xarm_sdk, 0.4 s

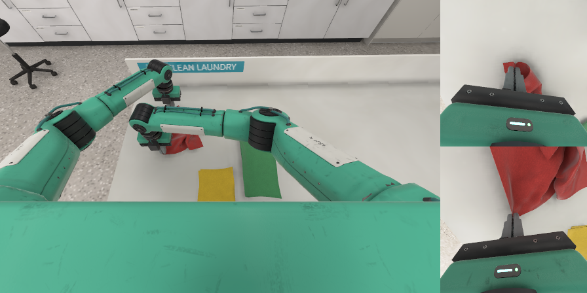R 479 235 835, 0 0 -100, 2 -100 0, 2. L 715 232 819, 0 1 -100, 2 -100 -1, 3. Base. Head 0 60. Camera 123 3 1492, 49 0 -87, 0 -100 0
right.set_servo_cartesian([479.1, 235.2, 834.8, 179.9, 0.0, 1.2])
right.set_gripper_position(14)
left.set_servo_cartesian([715.3, 231.8, 818.5, -179.7, 0.2, 1.2])
left.set_gripper_position(20)
base.move(0.0, 0.0, 0.0)
head.move(0.0, 60.1)

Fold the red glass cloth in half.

right.set_servo_cartesian([478.0, 220.0, 893.9, 179.7, 0.0, 1.2])
right.set_gripper_position(0)
left.set_servo_cartesian([714.2, 221.3, 868.8, -179.3, 0.2, 1.3])
left.set_gripper_position(32)
base.move(-0.1, 0.2, 0.0)
head.move(0.0, 59.9)
